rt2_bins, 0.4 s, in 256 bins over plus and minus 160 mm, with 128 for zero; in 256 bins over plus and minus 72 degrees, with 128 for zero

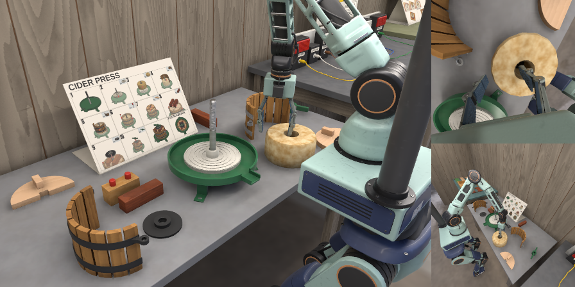R 404 -163 101, 0 1 -100, -86 -51 0, 84. Base. Camera -253 772 671, 62 -61 -49, -70 -71 1

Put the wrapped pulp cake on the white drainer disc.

0 128 128 115 128 128 128 99 128 128 128
